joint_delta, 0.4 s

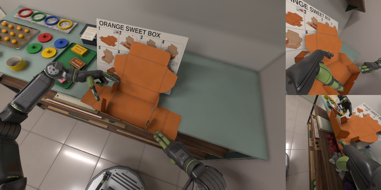R joints 43 40 -36 122 70 -80 -4, 412 -93 860, 5 7 -100, 44 89 8, 58, tips 24 75 101, 27 144 97, 4 153 102, -10 37 59, -21 38 54. L joints 44 65 -31 86 132 -63 8, 498 277 978, -20 -88 -43, -97 25 -6, 96, tips 15 12 123, 24 -106 124, 7 -106 126, -10 -41 66, -22 -39 60. Torso joints 312. Base. Camera 299 24 1510, 43 18 -89, 49 -87 6

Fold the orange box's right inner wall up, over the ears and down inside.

R500500500500500500500501t500500501i500501499m500500500r500500500l500500500 L359482578494621579427500t500500501i500500500m500500500r500500500l500500499 B500500500
